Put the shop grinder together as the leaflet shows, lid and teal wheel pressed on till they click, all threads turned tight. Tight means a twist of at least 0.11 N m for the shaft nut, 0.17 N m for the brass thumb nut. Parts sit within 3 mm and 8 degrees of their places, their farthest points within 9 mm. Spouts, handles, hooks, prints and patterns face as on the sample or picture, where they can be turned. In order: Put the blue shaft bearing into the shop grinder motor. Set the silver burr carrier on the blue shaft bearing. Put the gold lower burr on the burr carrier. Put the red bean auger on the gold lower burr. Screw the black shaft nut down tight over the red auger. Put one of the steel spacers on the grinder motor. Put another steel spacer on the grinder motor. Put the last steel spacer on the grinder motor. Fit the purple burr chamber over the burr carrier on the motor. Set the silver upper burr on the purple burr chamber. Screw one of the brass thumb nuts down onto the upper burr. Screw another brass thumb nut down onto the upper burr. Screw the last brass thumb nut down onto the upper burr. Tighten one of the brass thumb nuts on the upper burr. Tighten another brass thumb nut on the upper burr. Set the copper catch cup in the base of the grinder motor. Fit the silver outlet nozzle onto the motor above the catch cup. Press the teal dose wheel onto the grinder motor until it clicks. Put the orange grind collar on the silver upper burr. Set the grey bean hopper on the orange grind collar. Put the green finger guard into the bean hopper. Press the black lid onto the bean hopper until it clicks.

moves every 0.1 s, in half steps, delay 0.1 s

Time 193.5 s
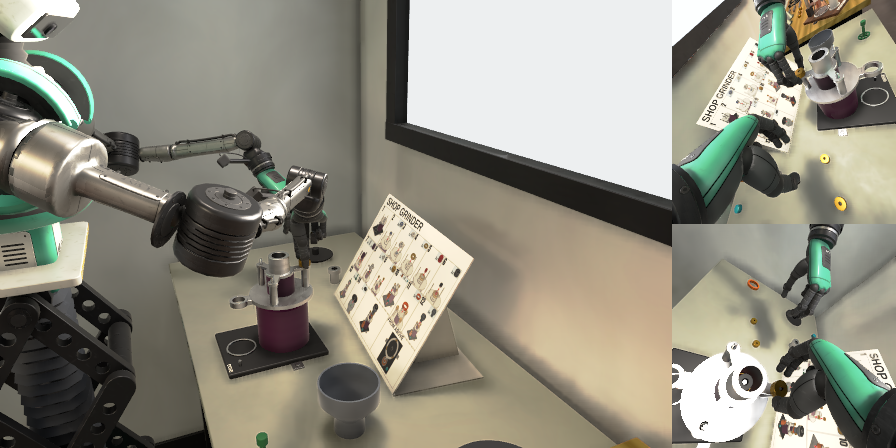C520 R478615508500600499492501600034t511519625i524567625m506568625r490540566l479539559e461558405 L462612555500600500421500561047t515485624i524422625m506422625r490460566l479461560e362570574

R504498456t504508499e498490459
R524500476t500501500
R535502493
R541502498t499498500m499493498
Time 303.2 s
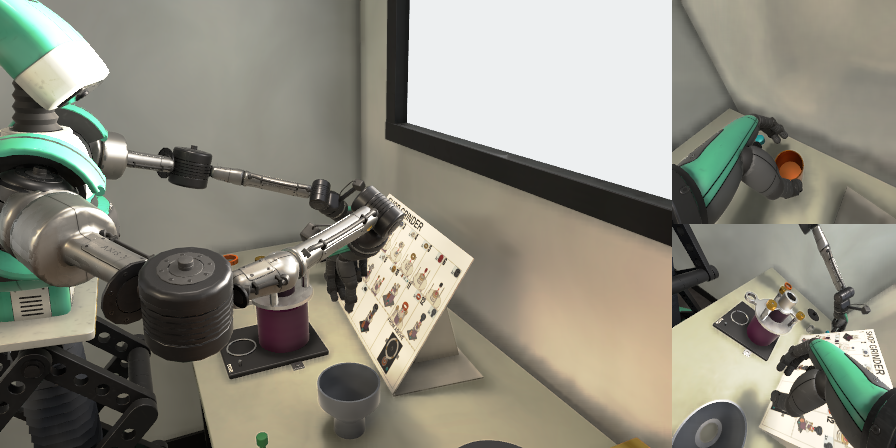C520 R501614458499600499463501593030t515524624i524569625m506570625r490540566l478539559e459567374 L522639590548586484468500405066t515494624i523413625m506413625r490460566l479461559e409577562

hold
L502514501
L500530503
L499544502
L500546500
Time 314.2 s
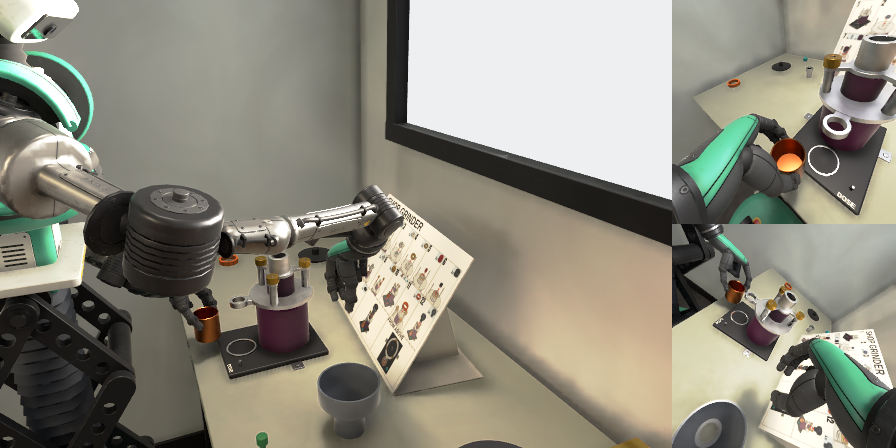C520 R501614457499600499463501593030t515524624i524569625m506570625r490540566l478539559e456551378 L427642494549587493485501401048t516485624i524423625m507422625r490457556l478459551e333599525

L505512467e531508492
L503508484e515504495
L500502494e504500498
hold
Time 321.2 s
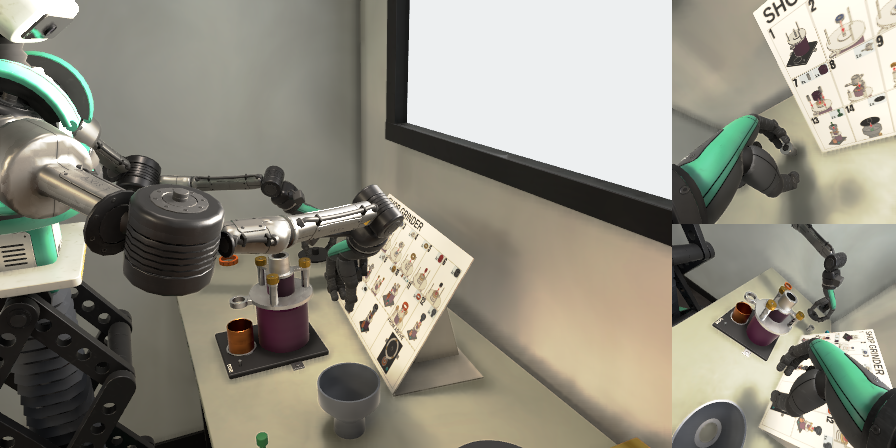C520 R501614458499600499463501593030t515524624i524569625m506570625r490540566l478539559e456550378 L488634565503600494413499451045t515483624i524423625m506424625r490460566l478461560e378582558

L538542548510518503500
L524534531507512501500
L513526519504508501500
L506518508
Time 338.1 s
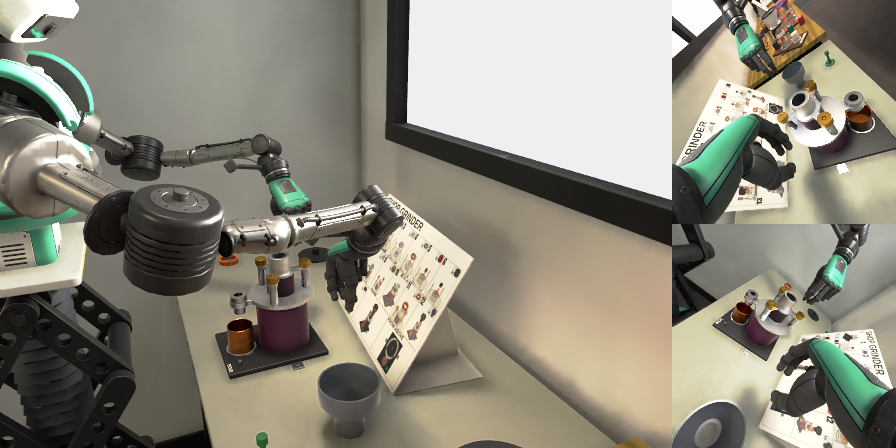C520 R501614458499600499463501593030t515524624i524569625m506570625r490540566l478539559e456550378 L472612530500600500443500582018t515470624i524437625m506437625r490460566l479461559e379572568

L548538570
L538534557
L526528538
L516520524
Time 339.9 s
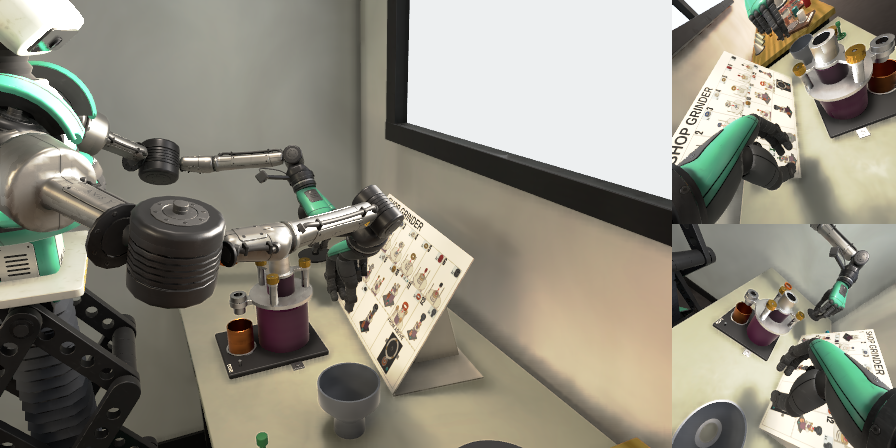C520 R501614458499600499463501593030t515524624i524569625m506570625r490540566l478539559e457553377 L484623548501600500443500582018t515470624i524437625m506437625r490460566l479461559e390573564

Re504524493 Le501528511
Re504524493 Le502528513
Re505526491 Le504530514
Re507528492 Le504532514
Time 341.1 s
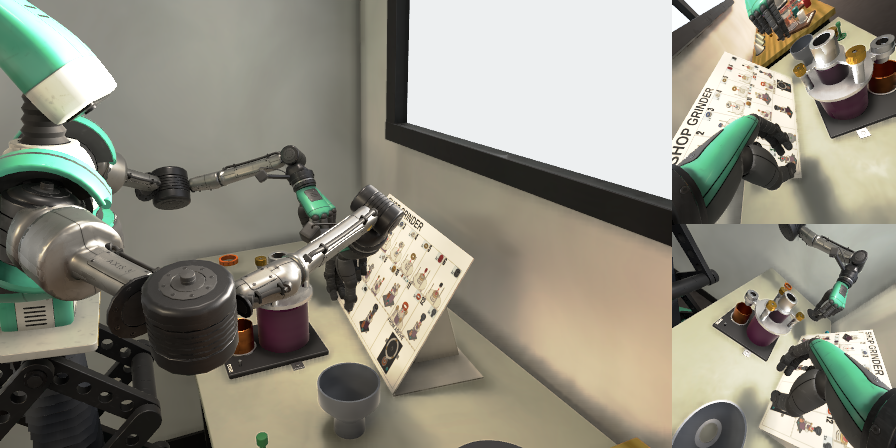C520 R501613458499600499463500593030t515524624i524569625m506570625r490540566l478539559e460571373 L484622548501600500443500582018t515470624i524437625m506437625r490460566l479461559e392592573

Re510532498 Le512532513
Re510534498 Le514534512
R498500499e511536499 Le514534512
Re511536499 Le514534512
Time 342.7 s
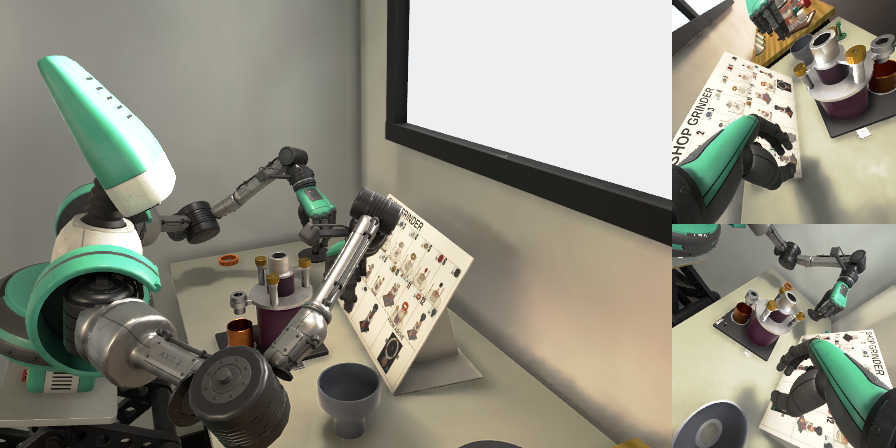C520 R501613458499600499463500593030t515524624i524569625m506570625r490540566l478539559e471599375 L484622548501600500443500582018t515470624i524437625m506437625r490460566l479461559e404620582

R500502500 Le510514503
R500502500
R500504500
hold
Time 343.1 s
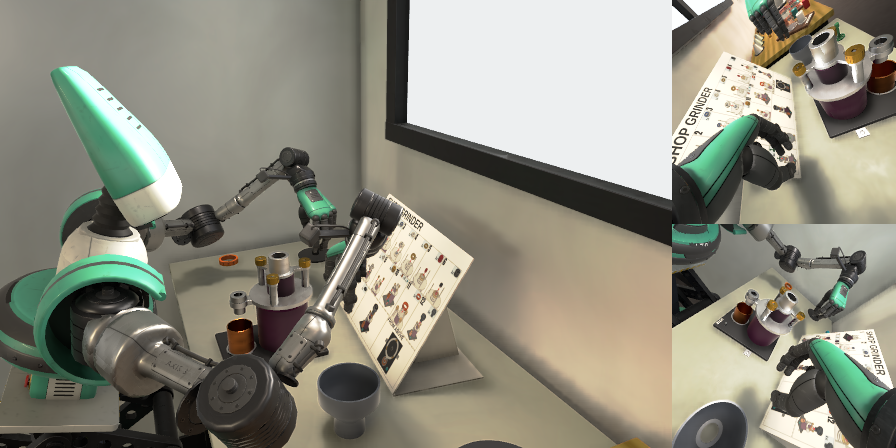C520 R501613458499600499463500593030t515524624i524569625m506570625r490540566l478539559e472603375 L484622548500600500444501583018t515470624i524437625m506437625r490460566l479461559e406622583

hold
hold
R500502500
hold
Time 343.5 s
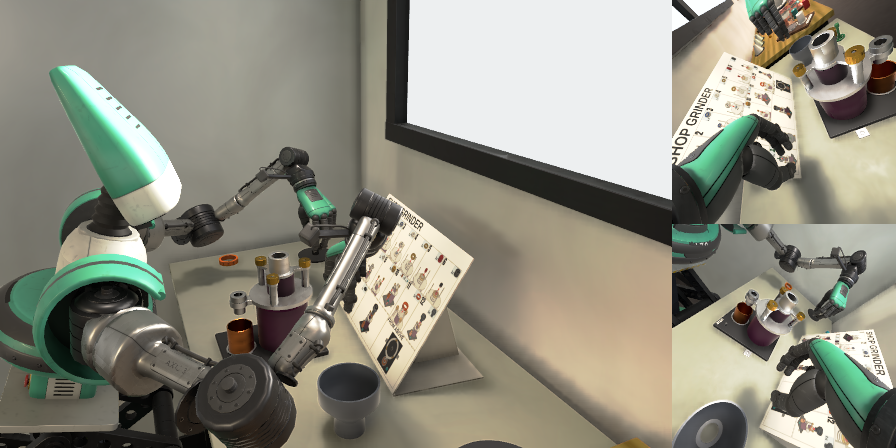C520 R501613458499600499463500593030t515524624i524569625m506570625r490540566l478539559e472602375 L484622548500600500444501583018t515470624i524437625m506437625r490460566l479461559e406622583

Lt500502500i500498500m500498500
L500492503500498500500t500508500i500492500m500492500
L503480508503496500500i500492500m500491500
L510480525503490500500
L520494541501482498500
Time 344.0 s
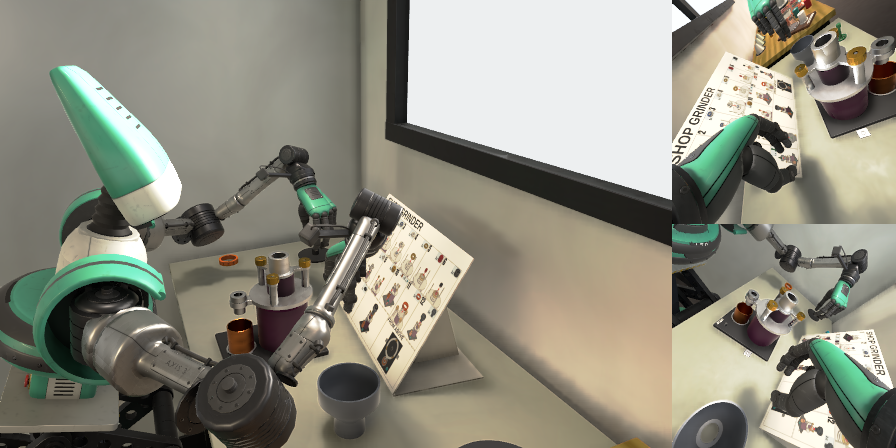C520 R501613458499600499463500593030t515524624i524569625m506570625r490540566l478539559e472602375 L484621549500600500442500582030t515476624i524431625m506431625r490460566l479461559e407621583

L530514563503472497500
L540530579503466497500
L545540589504462495500
L545540592504460495500
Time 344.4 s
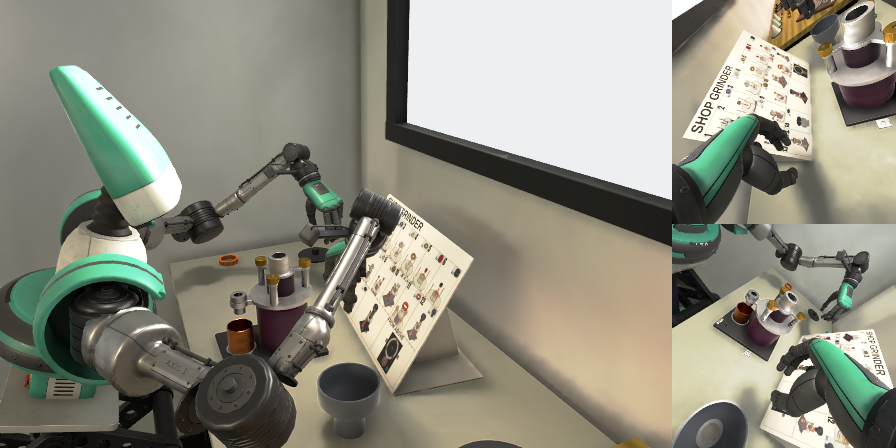C520 R501613458499600499463500593030t515524624i524569625m506570625r490540566l478539559e472602375 L490622561501600502429500571034t515478624i524429625m506428625r490460566l479461559e406620584

L545540592505460497500
L545540592505460497500
L547540590507460495500
L548540591508460497500
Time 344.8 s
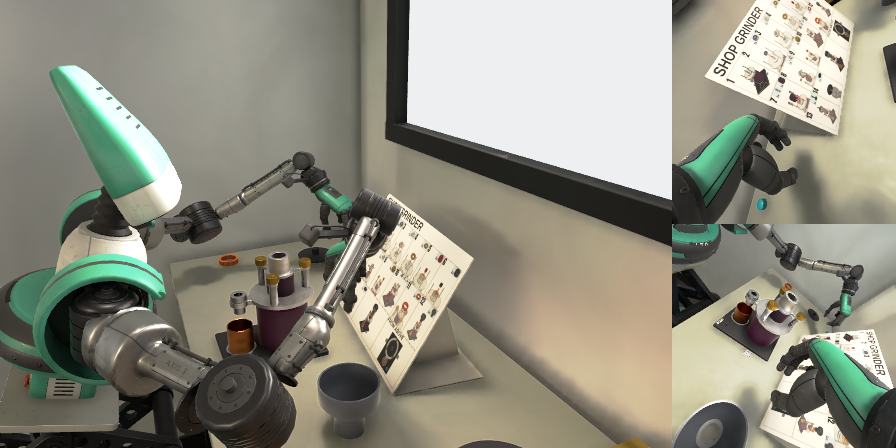C520 R501613458499600499463500593030t515524624i524569625m506570625r490540566l478539559e472602375 L499630579502600505412500548034t515478624i524429625m506428625r490460566l479461559e405620584

L548538591507460498500
L548538591507460498500
L545538589507460498500
L545536586507462498500
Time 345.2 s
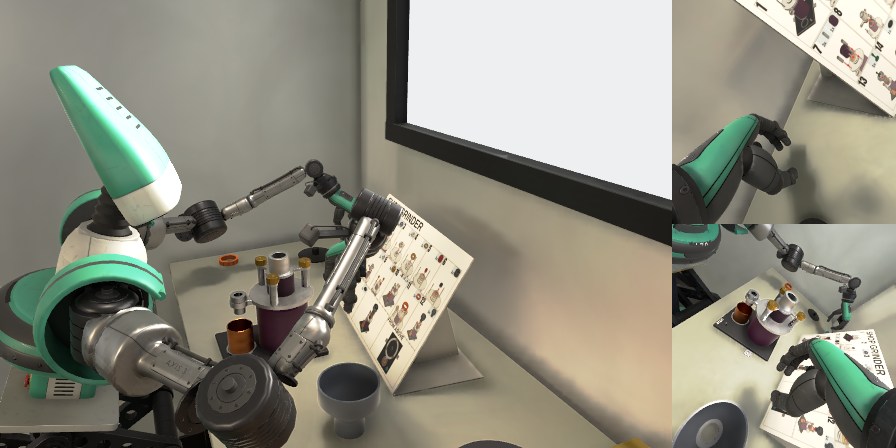C520 R501614458499600499463500593030t515524624i524569625m506570625r490540566l478539559e472602375 L509638598501600509402499522034t515478624i524429625m506428625r490460566l479461559e410619582

L540534576507466498500
L533532563507472498500
L525526545504480498500
L516520530504488498500
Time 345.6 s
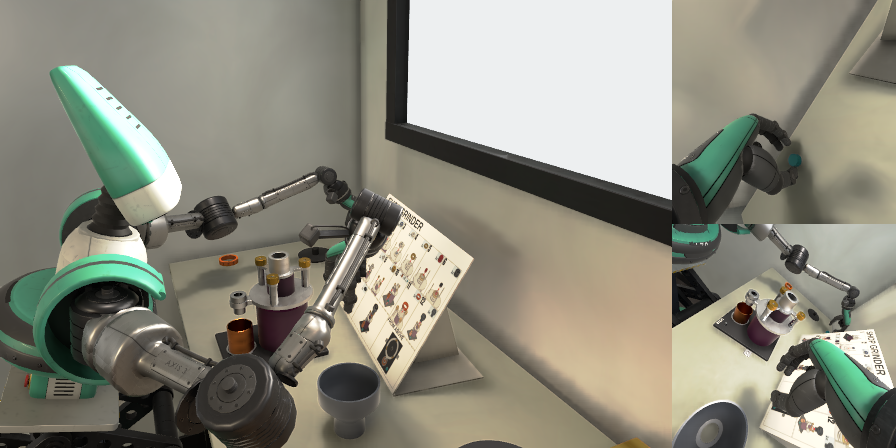C520 R501614458499600499463500593030t515524624i524569625m506570625r490540566l478539559e472602375 L517646614499599512400499498034t515478624i524429625m506428625r490460566l479461559e418614577

L510514516504492498500
hold
hold
hold
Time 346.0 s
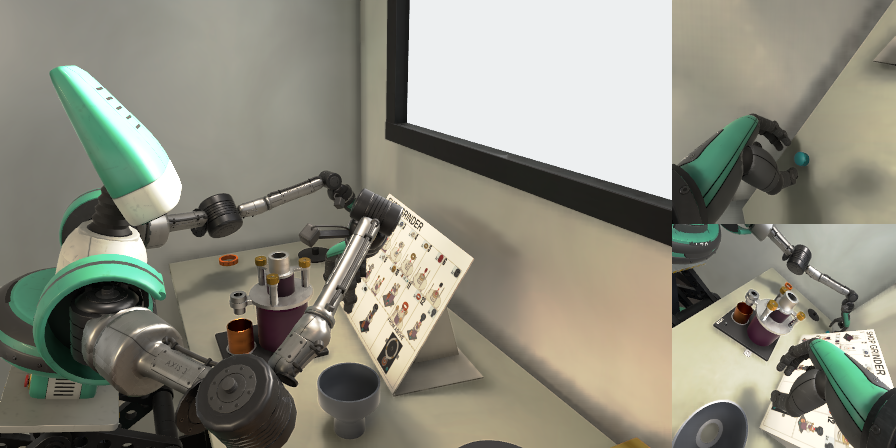C520 R501614458499600499463500593030t515524624i524569625m506570625r490540566l478539559e472602375 L519649618499599514400500492034t515478624i524429625m506428625r490460566l479461559e422612574

L500500500
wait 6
L498498499
hold
L499498502
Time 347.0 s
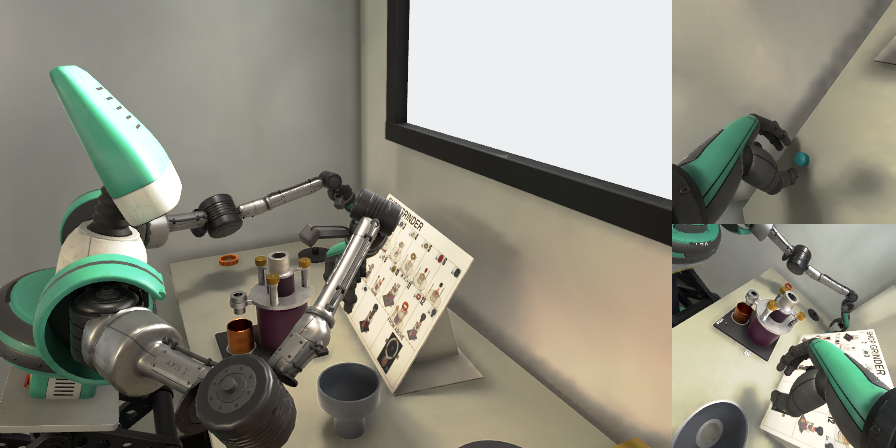C520 R501614458499600499463500593030t515524624i524569625m506570625r490540566l478539559e472602375 L519649618499599514400500492034t515478624i524429625m506428625r490460566l479461559e421613574

hold
hold
L500508497
L500518497
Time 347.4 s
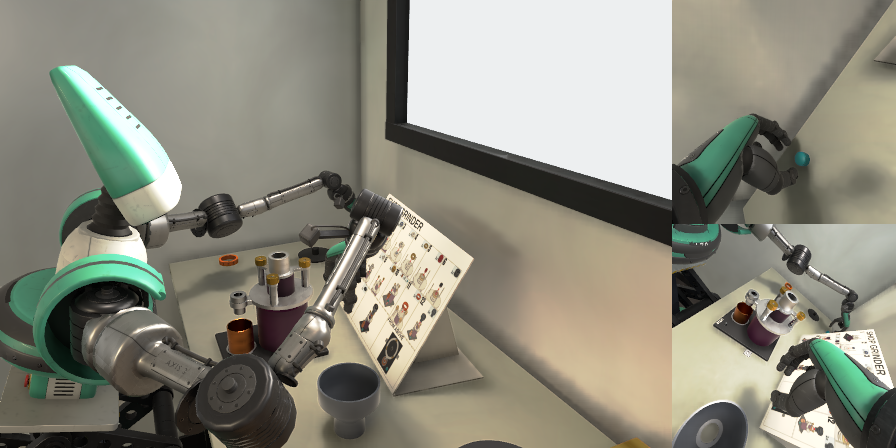C520 R501614458499600499463500593030t515524624i524569625m506570625r490540566l478539559e472602375 L519649618499599514400500492034t515478624i524429625m506428625r490460566l479461559e421613574

L501530498
L500538500499500502500
L498536499
L500526500
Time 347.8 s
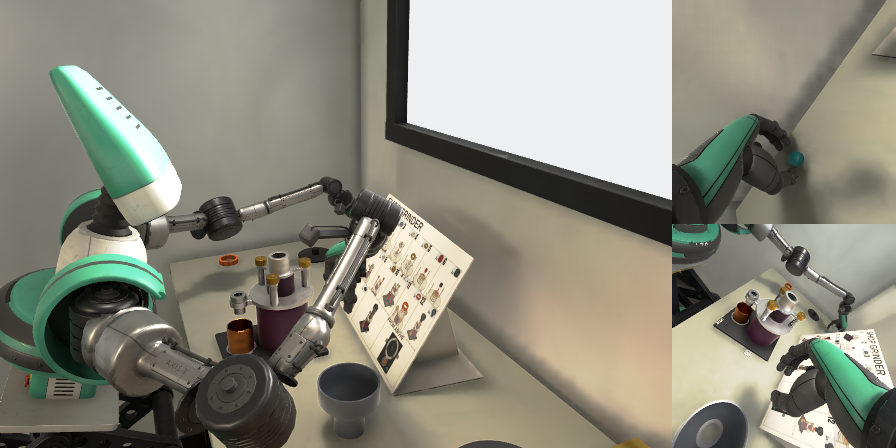C520 R501614458499600499463500593030t515524624i524569625m506570625r490540566l478539559e472602375 L519654618499599514400500492034t515478624i524429625m506428625r490460566l479461559e422615574

L500512500
hold
hold
L498500499m500501500
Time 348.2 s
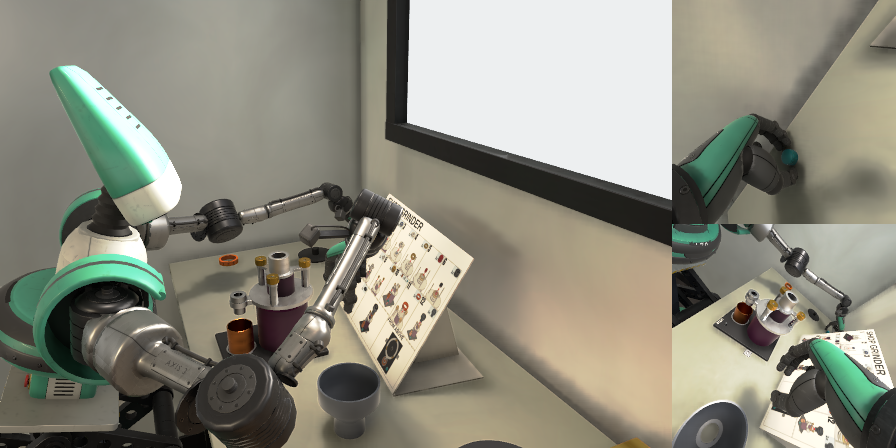C520 R501614458499600499463500593030t515524624i524569625m506570625r490540566l478539559e472602375 L519658618498599514400499492034t515478624i524429625m506428625r490460566l479461559e422616573

Lt500496500i500504500m500505500
L500500500
Li500504500m500505500
Lt500497500i500504500m500505500
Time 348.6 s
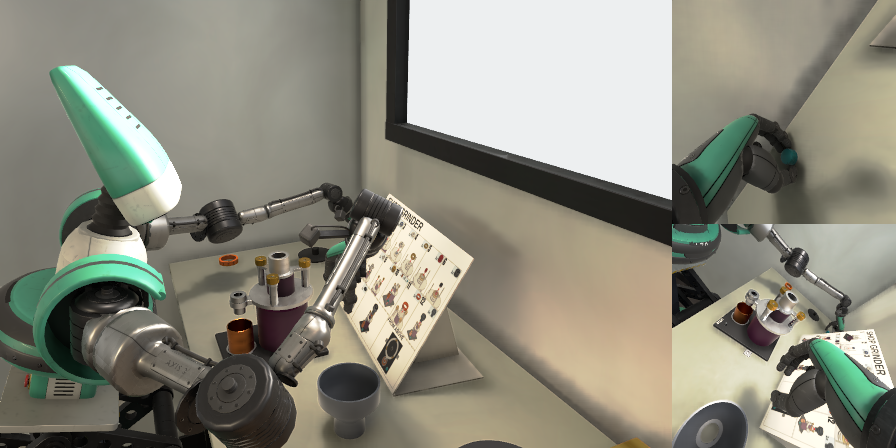C520 R501614458499600499463500593030t515524624i524569625m506570625r490540566l478539559e472602375 L519658618498599514400499492027t515474624i524432625m506432625r490460566l479461559e422616573

Li500504500m500505500
Lt500497500i500504500m500505500
Lt500497500i500504500m500505500
Lt500497500i500504500m500505500
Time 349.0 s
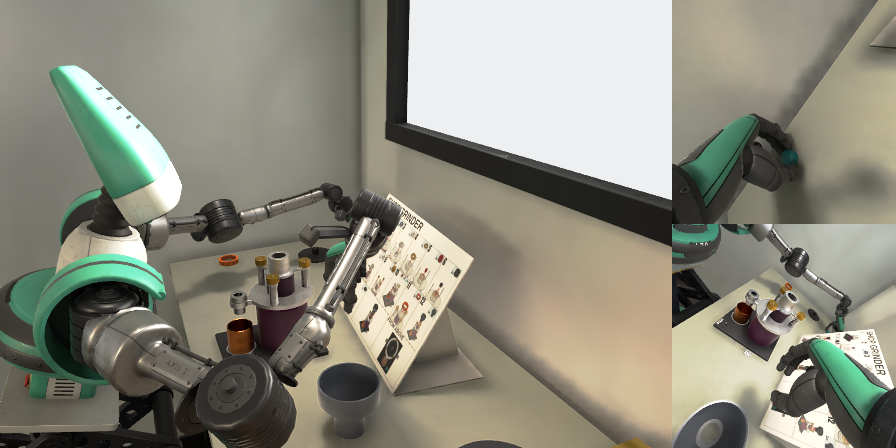C520 R501614458499600499463500593030t515524624i524569625m506570625r490540566l478539559e472602375 L519658618498599514400499492020t515472624i524436625m506438625r490460566l479461559e422616573

Lt500502500i500505500m501500500
Lt500496499i499501500m500502499
Lt501489498i499502499m500504498r500500498l500499498
Lt501486497m499505498r500500497l501500497
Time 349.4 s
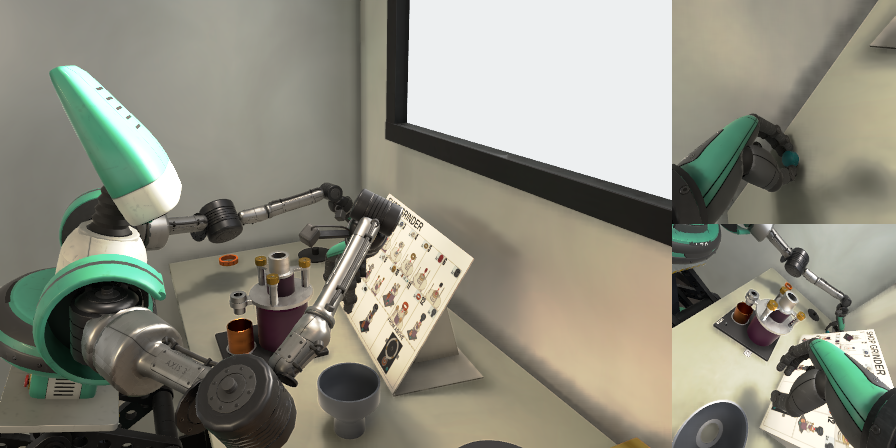C520 R501614458499600499463500593030t515524624i524569625m506570625r490540566l478539559e472602375 L519658618498599514400499492019t515473624i524439626m506439625r490460566l479461559e422616573

Lt501490498i499503499l501500497
Lt500490498i499506499m500506498r500500497l501500497
Li499507498r500500497
Lt500490497l500500498
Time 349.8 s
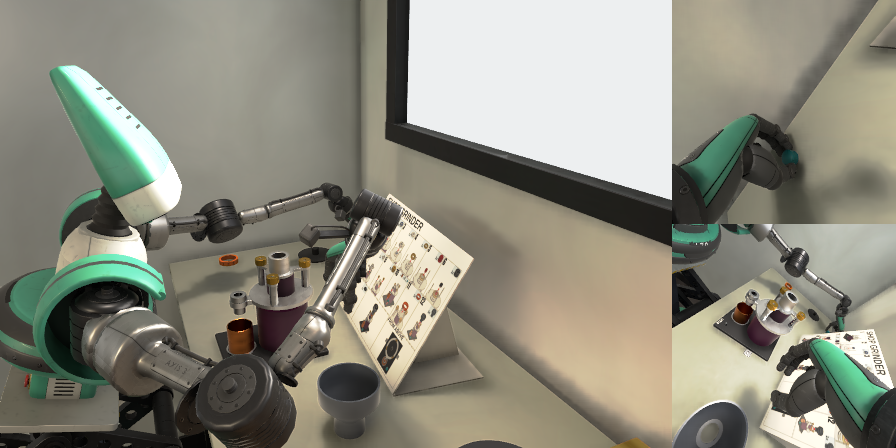C520 R501614458499600499463500593030t515524624i524569625m506570625r490540566l478539559e472602375 L519658618498599514400499492017t515471624i524438626m506439625r490460562l479461556e422616573

Lt500489497i499506498r500500497l500500498
L495488496l500500498
L492472491r500499497l500499498
L478468476
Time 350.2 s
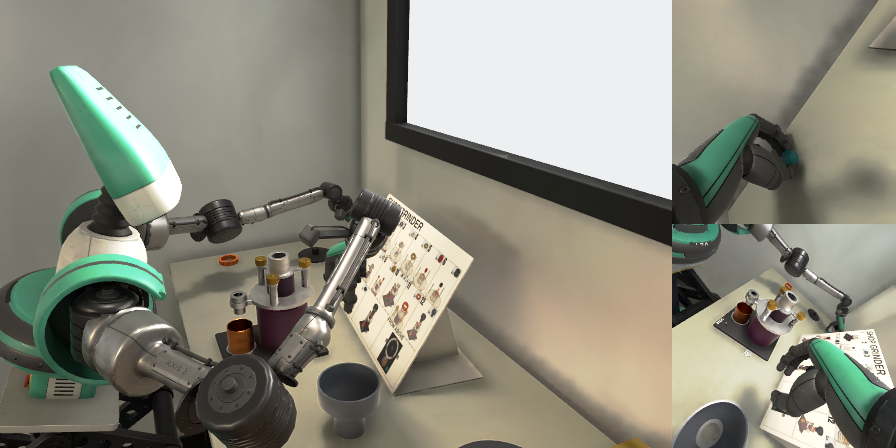C520 R501614458499600499463500593030t515524624i524569625m506570625r490540566l478539559e472602375 L519657617498599514400500492017t515471624i524439625m506440626r491460559l479461553e421616573

L464474459e439536540
L446484437t501487496m500506497r499499499l500499499e420544547
L432492420t501486496i499506498m499507497
L424492411
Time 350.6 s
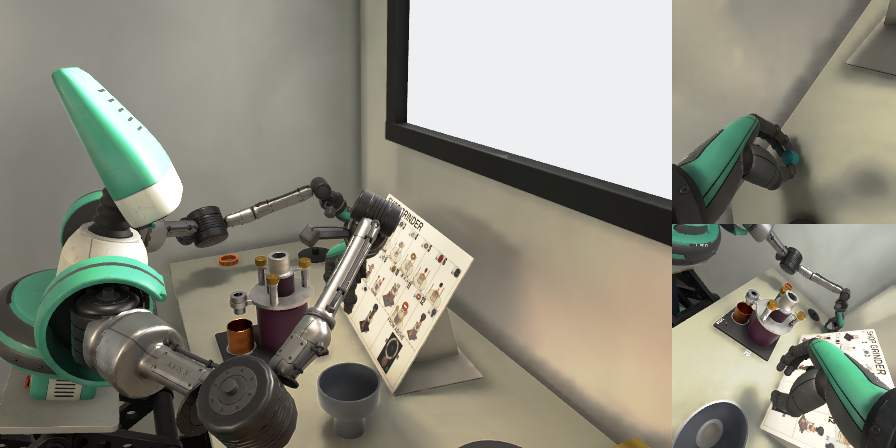C520 R501614458499600499463500593030t515524624i524569625m506570625r490540566l478539559e472603375 L511652608499599515400500492017t515471624i524438625m507440625r490459557l479459552e410622581

L421494408t501486496i499507498r500499499l500499499
L421494408m500507497
L422496407r500499499
L424494408
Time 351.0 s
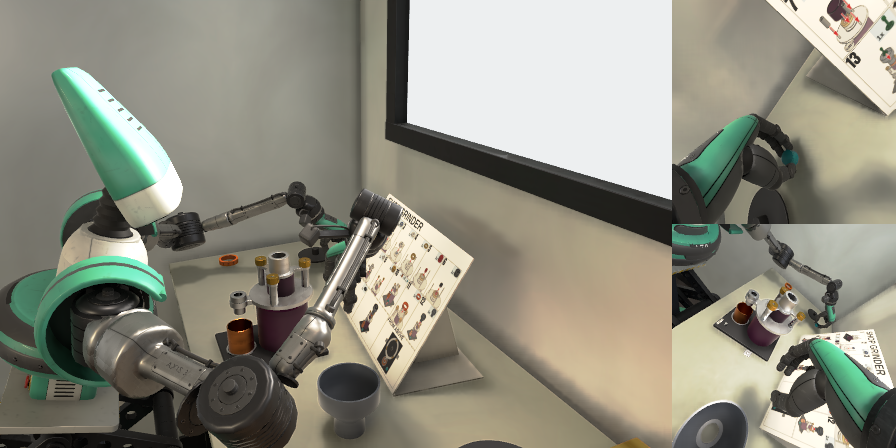C520 R501614458499600499463500593030t515524624i524569625m506570625r490540566l478539559e472603375 L495651590499599515400501492016t515470624i524438625m506440625r490458556l478458551e393628587

L425494412
L435498423e453490512
L445500435
L459506452
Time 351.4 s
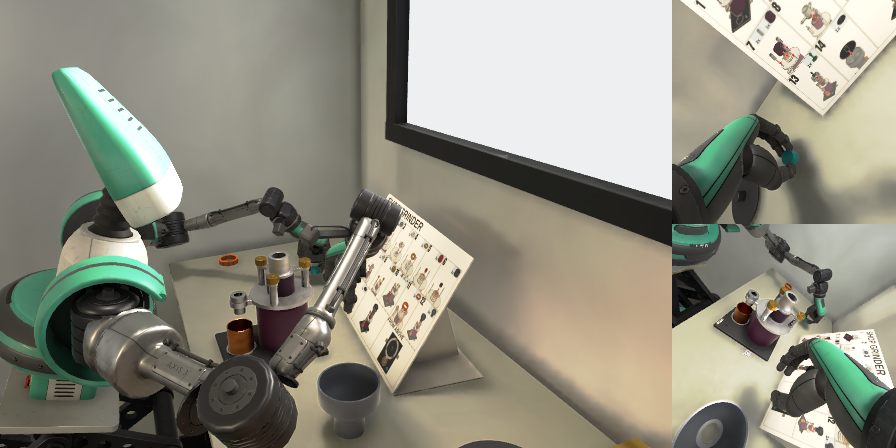C520 R501614457499600499463500593030t515524624i524569625m506570625r490540566l478539559e472603375 L481650573499599515400501492016t515470624i524438625m506440625r490457556l478458551e381628589

L472508468
L485508484
hold
hold
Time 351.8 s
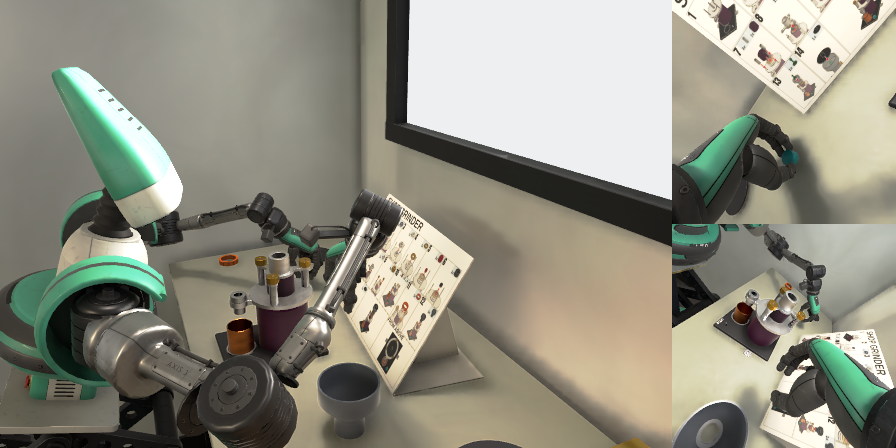C520 R501614458499600499463500593030t515524624i524569625m506570625r490540566l478539559e472603375 L476652567499599515400500492016t515470624i524438625m506440625r490457556l478458551e377627590

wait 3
R500500500 L500500500
R500502500
Re496490499 Le494490498
Re493484496 L498502499e491484495
Re490478497 L498500499e490480494
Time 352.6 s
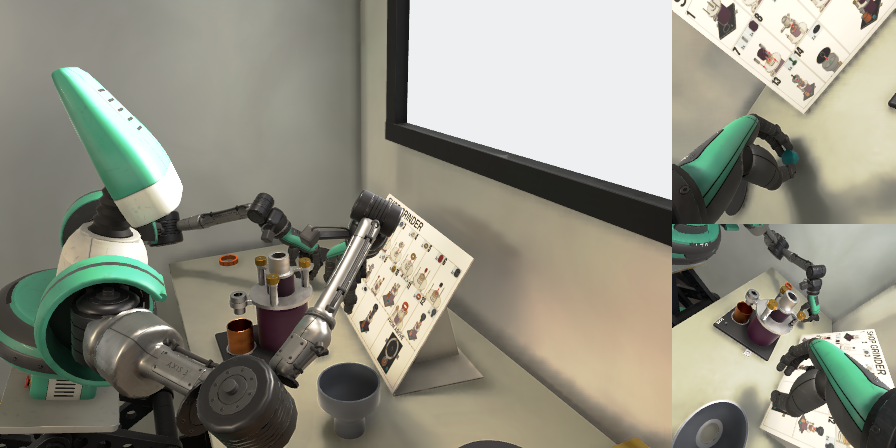C520 R501614458499600499463500593030t515524624i524569625m506570625r490540566l478539559e472603375 L476652567498599514400500492016t515470624i524438625m506440625r490457556l478458551e377626590

Re490480497 Le491482492
Re488476495 Le491476492
R502502501e487470494 Le489474491
Re485468495 Le488472490
